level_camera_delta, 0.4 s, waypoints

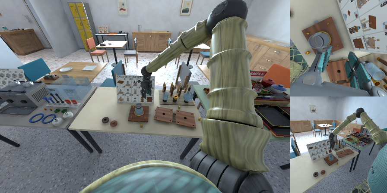R 10 568 684, -1 100 1, 69 0 73, 50. Base. Head -27 41. Camera 772, 0 66 76, 100 0 0

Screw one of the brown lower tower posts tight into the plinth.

R586475584500442499500 B500500500
